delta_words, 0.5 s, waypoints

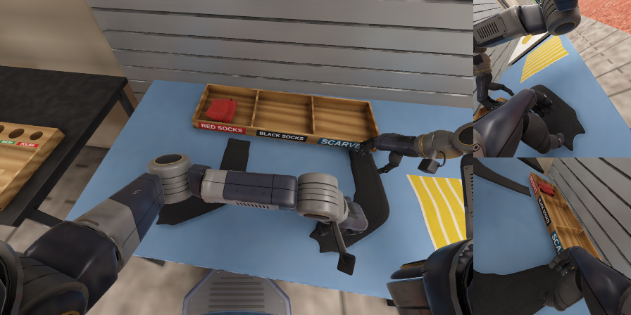R 421 527 345, 0 100 0, -59 0 81, 48, tips 15 15 124, 21 79 125, 4 78 125, -12 79 121, -28 81 109. L 249 528 139, -1 100 0, -99 -1 -10, 47, tips 15 -16 124, 21 -78 125, 4 -78 125, -13 -79 122, -28 -80 109. Base. Head 0 55. Camera 1377, 0 82 57, 100 0 0

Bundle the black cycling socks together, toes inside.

R right 3 down 33 away 3 tipaway 0t500500500i500500500m500500500r500500500l500500500 L right 5 down 33 near 2 tipaway 0 open 1t500500500i500500500m500500500l500500500 B500500500
